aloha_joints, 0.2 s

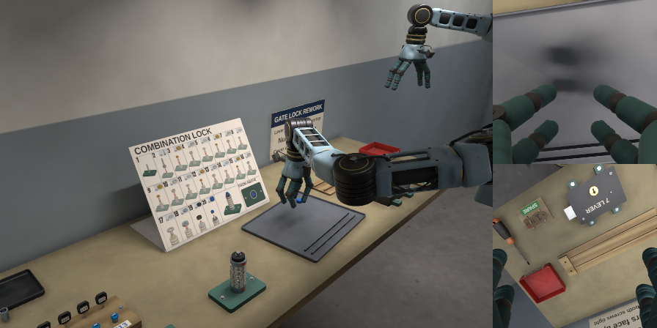R joints 146 33 -125 83 134 -98 -26, 471 -198 379, 0 0 -100, 44 90 0, 112, tips 19 -66 131, 19 66 131, -19 66 131, -19 -66 131. L joints 69 47 -68 81 -105 95 -59, 542 282 81, -1 0 -100, 0 -100 0, 30, tips 18 23 131, 19 -23 131, -19 -23 131, -19 23 131. Torso joints 661. Base. Camera -143 1153 660, 66 -64 -39, -69 -72 2
[1.210, 0.813, -1.181, 1.422, -1.829, 1.656, -1.024, 0.27, 0.018, 0.023, 0.131, 0.019, -0.023, 0.131, -0.019, -0.023, 0.131, -0.019, 0.023, 0.131, 2.548, 0.574, -2.189, 1.441, 2.330, -1.704, -0.449, 1.00, 0.019, -0.066, 0.131, 0.019, 0.066, 0.131, -0.019, 0.066, 0.131, -0.019, -0.066, 0.131, 0.661, 0.000, 0.000, 0.000]

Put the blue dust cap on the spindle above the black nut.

[1.235, 0.569, -1.228, 1.240, -1.893, 1.626, -0.945, 0.27, 0.019, 0.023, 0.131, 0.019, -0.024, 0.131, -0.019, -0.024, 0.131, -0.019, 0.023, 0.131, 2.548, 0.575, -2.189, 1.442, 2.331, -1.704, -0.449, 1.00, 0.019, -0.066, 0.131, 0.019, 0.066, 0.131, -0.019, 0.066, 0.131, -0.019, -0.066, 0.131, 0.661, 0.000, 0.000, 0.000]
